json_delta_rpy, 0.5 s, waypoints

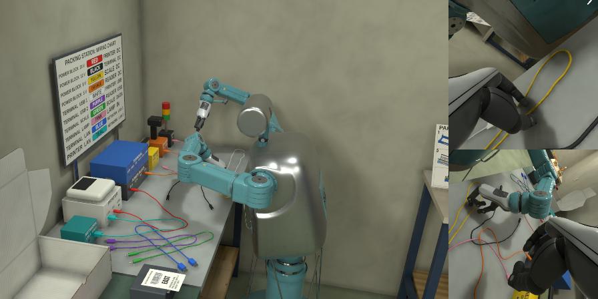R 486 -327 198, 26 0 -97, -1 100 0, 12, tips 18 28 106, 17 66 108, 6 43 74. L 359 -180 15, 2 -9 -100, 97 26 0, 9, tips 15 -30 124, 15 -64 125, 6 -43 74. Base. Camera -11 1639 974, 17 -90 -40, -98 -20 4

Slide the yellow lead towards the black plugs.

{"right": {"position": {"x": 0.1, "y": -0.2, "z": -0.2}, "thumb": {"thumb_x": 0.0, "thumb_y": 0.1, "thumb_z": 0.0}, "index": {"index_x": -0.3, "index_y": -0.1, "index_z": -0.1}, "middle": {"middle_x": 0.0, "middle_y": 0.2, "middle_z": 0.0}}, "left": {"position": {"x": 0.5, "y": 0.0, "z": -1.0}, "grip": 0.00, "thumb": {"thumb_x": 0.1, "thumb_y": -7.3, "thumb_z": 0.1}, "index": {"index_x": 1.0, "index_y": 7.1, "index_z": 0.3}, "middle": {"middle_x": -0.1, "middle_y": -0.1, "middle_z": 0.3}}}
